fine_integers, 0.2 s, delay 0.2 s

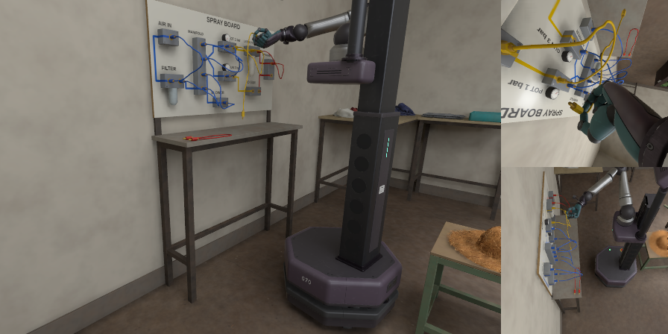R 532 104 1260, 61 66 44, 9 49 -86, 0, tips 17 36 107, 19 51 108, 7 45 63, -10 43 56, -22 42 51. Base. Camera -649 1198 996, 71 -66 -25, -68 -74 2
53223,10362,126040,-9823,5499,-4223,0,1714,3646,10706,1911,5119,10801,691,4452,6266,-1031,4317,5605,-2213,4202,5091,0,0,0

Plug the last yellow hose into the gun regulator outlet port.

54082,10116,126064,-9784,5578,-4327,10,1815,4257,10402,2012,4622,10495,691,4452,6366,-1040,4335,5576,-2175,4204,5092,11,-2,-1
